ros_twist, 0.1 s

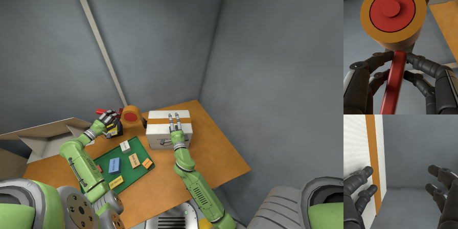R 521 -9 285, 98 17 -5, 5 3 100, 90, tips 19 -53 146, 18 53 146, -18 53 147, -18 -52 147. L 569 338 285, 88 -47 -10, -1 19 -98, 15, tips 17 14 145, 18 -17 147, -18 -20 148, -18 11 143. Base. Head 0 48. Camera 109 3 806, 67 0 -74, 0 -100 0

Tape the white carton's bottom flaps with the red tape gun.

right_twist: {linear: {x: 0.000, y: 0.000, z: 0.000}, angular: {x: 0.00, y: 0.00, z: 0.00}}
right_gripper: {position: 0.091}
right_thumb: {thumb_x: 0.000, thumb_y: 0.000, thumb_z: 0.000}
right_index: {index_x: 0.000, index_y: 0.000, index_z: 0.000}
right_middle: {middle_x: 0.000, middle_y: 0.000, middle_z: 0.000}
right_ring: {ring_x: 0.000, ring_y: 0.000, ring_z: 0.000}
left_twist: {linear: {x: 0.000, y: -0.055, z: 0.054}, angular: {x: 0.52, y: -0.01, z: 0.02}}
left_gripper: {position: 0.000}
left_thumb: {thumb_x: 0.000, thumb_y: 0.000, thumb_z: 0.000}
left_index: {index_x: 0.000, index_y: 0.000, index_z: 0.000}
left_middle: {middle_x: 0.000, middle_y: 0.000, middle_z: 0.000}
left_ring: {ring_x: 0.000, ring_y: 0.000, ring_z: 0.000}
cmd_vel: {linear: {x: 0.000, y: 0.000}, angular: {z: 0.00}}
head: {pan: 0.00, tilt: 0.00}
